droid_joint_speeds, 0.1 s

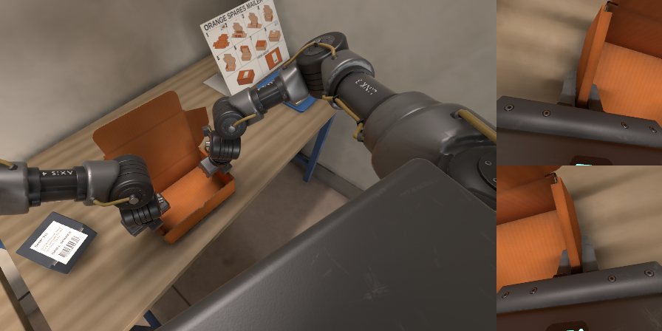R joints 77 28 -113 97 -49 -32 -40, 549 -180 24, 37 7 -93, 21 -98 1, 9. L joints 83 -2 -124 94 -65 -29 23, 491 57 23, 35 9 -93, 25 -97 0, 11. Torso joints 801. Base. Camera 105 -38 686, 49 -30 -82, -53 -85 0

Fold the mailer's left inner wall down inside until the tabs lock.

[0.00, 0.00, 0.00, 0.02, -0.01, -0.01, 0.01, 0.93, 0.01, 0.02, 0.00, 0.10, -0.01, -0.10, 0.08, 0.92, 0.000, 0.000, 0.000, 0.00]
